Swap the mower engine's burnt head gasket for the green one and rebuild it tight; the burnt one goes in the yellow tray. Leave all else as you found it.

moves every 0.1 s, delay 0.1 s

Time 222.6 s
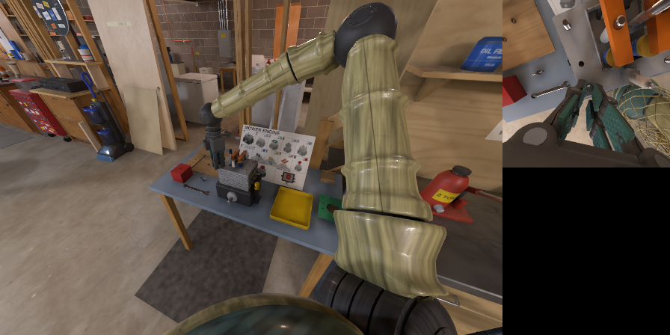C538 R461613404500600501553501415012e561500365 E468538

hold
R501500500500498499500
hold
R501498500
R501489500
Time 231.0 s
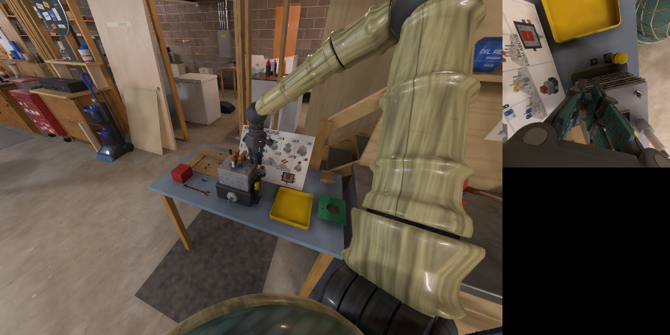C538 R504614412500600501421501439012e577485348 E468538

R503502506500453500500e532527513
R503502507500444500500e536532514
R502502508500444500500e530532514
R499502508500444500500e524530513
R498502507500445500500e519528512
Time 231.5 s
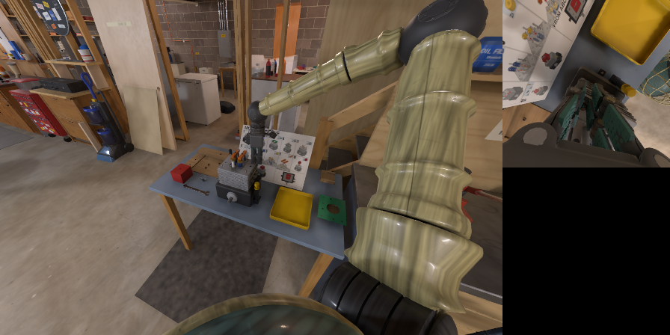C538 R505614414500600501486501401012e590497353 E468538

R497502506500452500500e514523510
R497502504500463500510e510517508
R498502500501491500509
R500502496501525500500
R501502493500546500500e488481492
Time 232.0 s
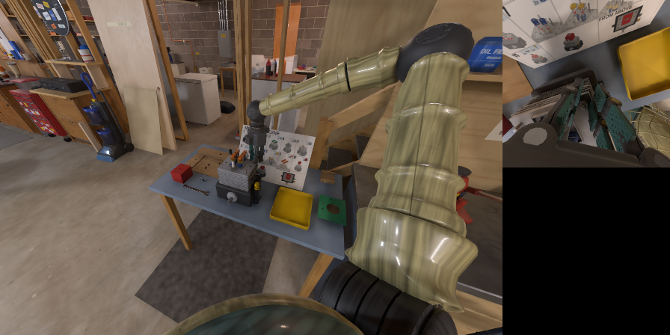C538 R505614417500600501547501412021e596506357 E468538

R500502492500553500500e483477490
R499502493500555500500e478473489
R498502493500556500500e472471489
R497502493500556499500e467471488
R494502494500557499500e462471488
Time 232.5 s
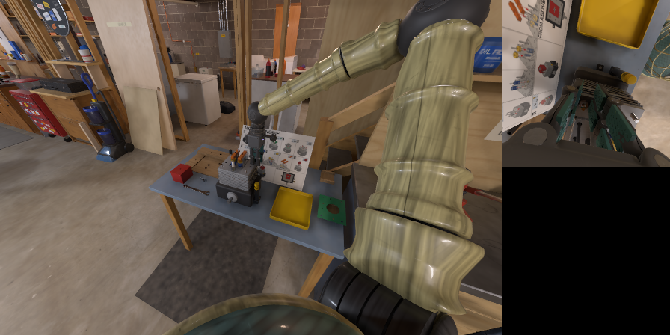C538 R505614414500600500459500409021e586493352 E468538

R493502495500557500500e459472487
R494502498500550500500e460476489
R495501499500539500488e468483491
R497501499500521500500
R500501500500501500500
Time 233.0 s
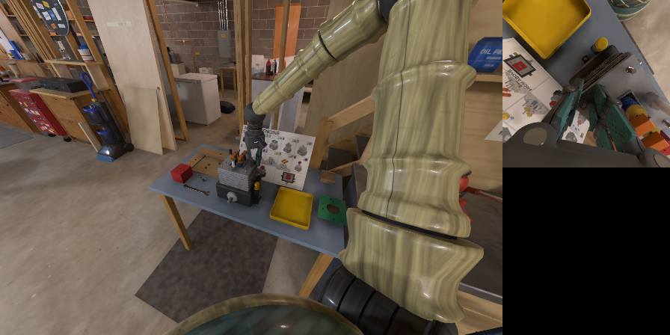C538 R502614411500600500401500484018e567480345 E468538

R503501501500473500500
R506501503500451500500e539523513
R506501505500442500496e545530516
R505502506500441500500e542532516
R503502507500442500500e536533514
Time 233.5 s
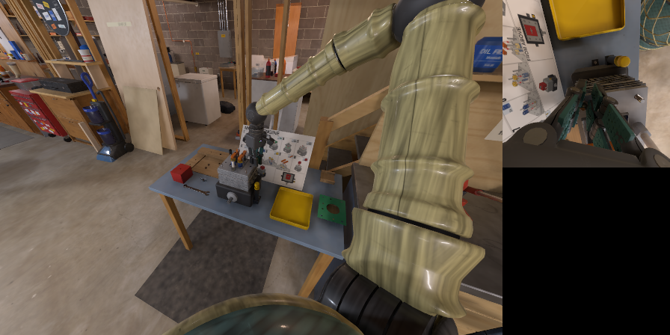C538 R504614412501600500434501425012e579487349 E468538

R502502507500442500500e530532513
R500502507500443500500e525530513
R499502507500445500500e520528513
R497502506500450500500e515525511
R497502505500458500510e511520508
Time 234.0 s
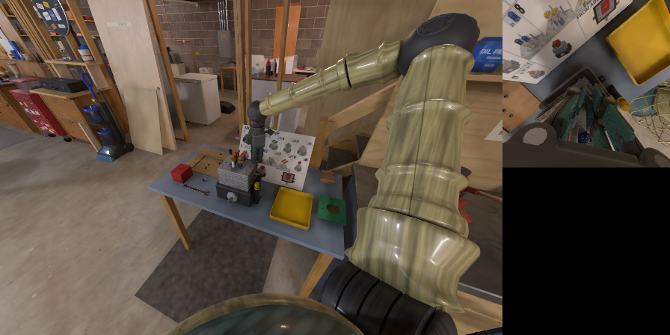C538 R505614416501600500523500403012e594503355 E468538

R498502500501491500509e503505502
R500502496501529500500
R501502493500548500500
R500502492500553500500e483476490
R500502493500554500500e479474489
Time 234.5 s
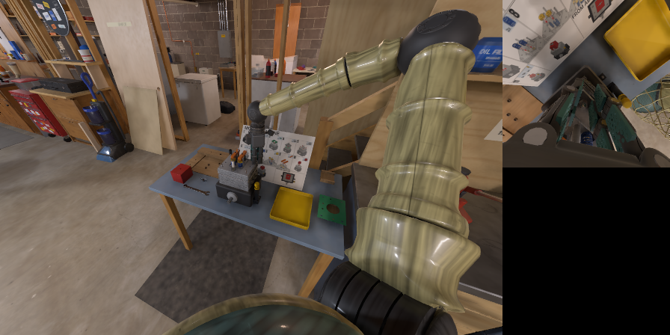C538 R505614415500600501506501400021e594502355 E468538

R499502493500555500500e473472489
R496502494500557499500e467471488
R494502494500558499500e462471488
R494501494500555500500
R494501498500548500500
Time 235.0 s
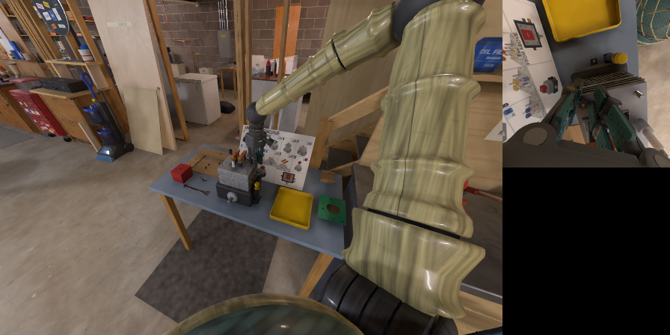C538 R504614412500600501416501446021e579487349 E468538

R494501500500536500488
R497501500500517500500
R501501500500495500500e506504503
R504501501500468500500e529516509
R506501503500449500500e542526513
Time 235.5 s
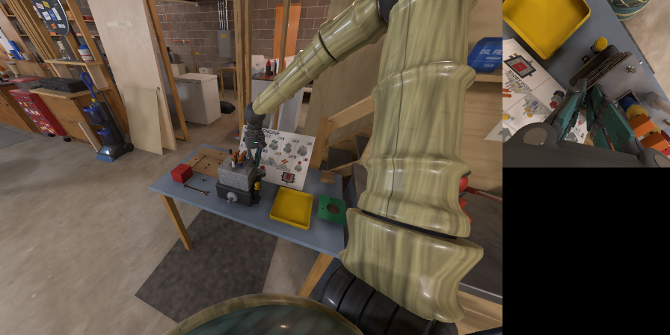C538 R503614411501600501403501475012e568480345 E468538

R506501504500441500496e544531515
R505501506500440500500e540532515
R503501507500442500500e534532515
R502501507500443500500e529532514
R500502507500444500500e523530512
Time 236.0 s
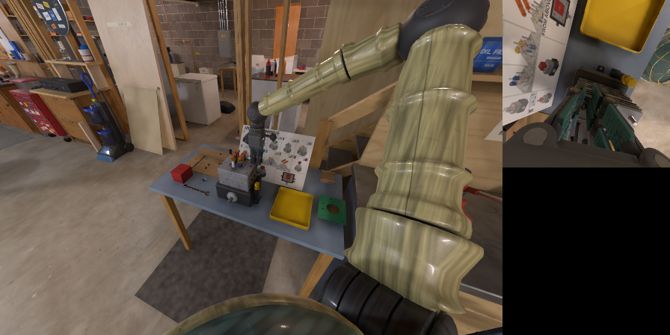C538 R505614414500600500476501403012e588495352 E468538

R499502507500446500500e519528511
R497502506500451500500e514523510
R497502505501459500500e510518508
R498502502501475500500
hold
